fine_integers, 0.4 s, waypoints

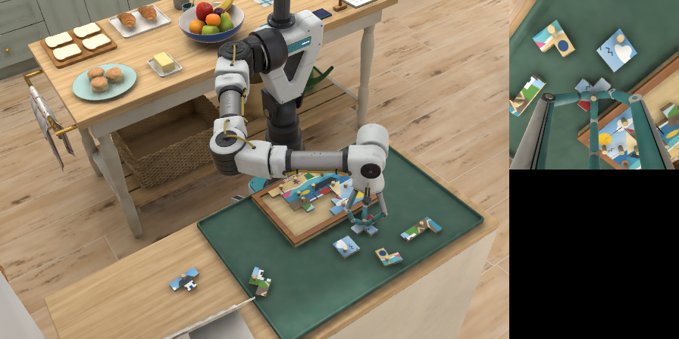R 605 -137 26, 0 0 -100, -96 -27 0, 7, tips 0 -11 198, 8 5 198, -8 5 198. Base. Camera 1322 -860 1193, -64 35 -69, 53 84 -7
60469,-13717,2571,25063,-18911,50,687,0,-1116,19790,826,467,19790,-760,455,19794,0,0,0

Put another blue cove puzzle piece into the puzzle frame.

58986,-14118,6781,25065,-18913,53,0,0,-115,19416,-423,-280,19233,530,-312,19237,0,6,0
